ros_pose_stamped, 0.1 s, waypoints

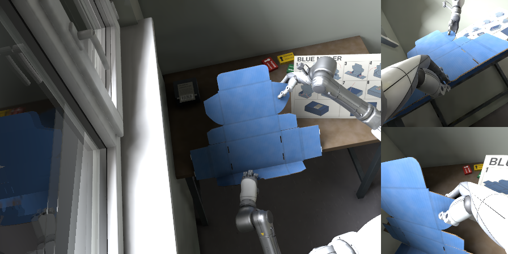R 782 19 1024, -13 75 -65, 89 -19 -40, 0, tips 17 41 134, 29 55 135, 7 54 134, -11 53 132. L 576 237 800, 61 -39 -69, -66 24 -71, 0, tips 17 -42 134, 26 -56 135, 6 -57 135, -12 -55 131. Base. Camera -125 539 2373, 56 -7 -82, -34 -93 -15
right_pose: {position: {x: 0.7818, y: 0.0186, z: 1.0243}, orientation: {x: -0.753, y: -0.506, z: -0.171, w: 0.383}}
right_gripper: {position: 0.0000}
right_thumb: {thumb_x: 0.0170, thumb_y: 0.0410, thumb_z: 0.1336}
right_index: {index_x: 0.0289, index_y: 0.0548, index_z: 0.1352}
right_middle: {middle_x: 0.0066, middle_y: 0.0544, middle_z: 0.1341}
right_ring: {ring_x: -0.0112, ring_y: 0.0530, ring_z: 0.1323}
left_pose: {position: {x: 0.5756, y: 0.2375, z: 0.7996}, orientation: {x: -0.501, y: 0.771, z: -0.357, w: 0.162}}
left_gripper: {position: 0.0000}
left_thumb: {thumb_x: 0.0171, thumb_y: -0.0417, thumb_z: 0.1337}
left_index: {index_x: 0.0257, index_y: -0.0560, index_z: 0.1353}
left_middle: {middle_x: 0.0059, middle_y: -0.0569, middle_z: 0.1355}
left_ring: {ring_x: -0.0116, ring_y: -0.0550, ring_z: 0.1309}
base: {forward: 0.0000, left: 0.0000, turn_left: 0.000}

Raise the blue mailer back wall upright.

right_pose: {position: {x: 0.7823, y: 0.0183, z: 1.0182}, orientation: {x: -0.753, y: -0.516, z: -0.193, w: 0.361}}
right_thumb: {thumb_x: 0.0201, thumb_y: 0.0673, thumb_z: 0.1218}
right_index: {index_x: 0.0209, index_y: 0.0398, index_z: 0.1282}
right_middle: {middle_x: 0.0063, middle_y: 0.0483, middle_z: 0.1306}
right_ring: {ring_x: -0.0111, ring_y: 0.0476, ring_z: 0.1299}
left_pose: {position: {x: 0.5846, y: 0.2341, z: 0.8220}, orientation: {x: -0.555, y: 0.801, z: -0.223, w: 0.037}}
left_thumb: {thumb_x: 0.0201, thumb_y: -0.0747, thumb_z: 0.1177}
left_index: {index_x: 0.0208, index_y: -0.0382, index_z: 0.1268}
left_middle: {middle_x: 0.0056, middle_y: -0.0492, middle_z: 0.1322}
left_ring: {ring_x: -0.0112, ring_y: -0.0512, ring_z: 0.1292}
base: {forward: 0.0005, left: -0.0001, turn_left: 0.000}
